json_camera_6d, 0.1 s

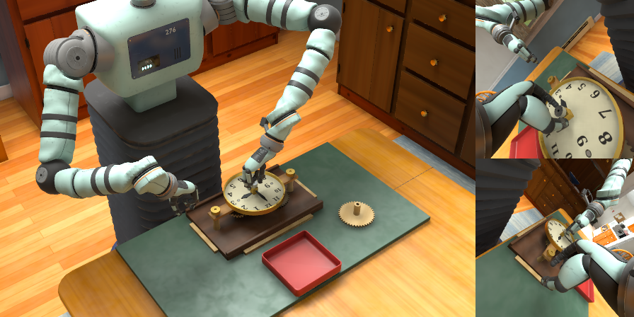R -133 129 1604, 4 77 64, 82 -39 43, 14, tips 13 21 104, 13 58 105, 5 36 62. L 46 68 1711, 5 77 64, 76 -44 48, 15, tips 13 -20 105, 13 -59 105, 5 -36 58. Base. Camera 1264, -3 -77 -63
{"right": {"position": [-0.133, 0.129, 1.604], "rotation": [-0.576, -0.505, 0.643, 0.817, -0.390, 0.425], "gripper": 0.014, "thumb": [0.013, 0.021, 0.104], "index": [0.013, 0.058, 0.105], "middle": [0.005, 0.036, 0.062]}, "left": {"position": [0.046, 0.068, 1.711], "rotation": [-0.645, -0.463, 0.608, 0.763, -0.438, 0.476], "gripper": 0.015, "thumb": [0.013, -0.020, 0.105], "index": [0.013, -0.059, 0.105], "middle": [0.005, -0.036, 0.058]}, "base": [0.000, 0.000, 0.000]}

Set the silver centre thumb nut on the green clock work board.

{"right": {"position": [-0.132, 0.128, 1.604], "rotation": [-0.576, -0.504, 0.643, 0.816, -0.390, 0.426], "gripper": 0.014, "thumb": [0.013, 0.020, 0.104], "index": [0.013, 0.058, 0.105], "middle": [0.005, 0.036, 0.063]}, "left": {"position": [0.046, 0.066, 1.713], "rotation": [-0.460, -0.554, 0.694, 0.887, -0.318, 0.334], "gripper": 0.015, "thumb": [0.012, -0.020, 0.105], "index": [0.013, -0.059, 0.105], "middle": [0.005, -0.036, 0.061]}, "base": [0.000, 0.000, 0.000]}
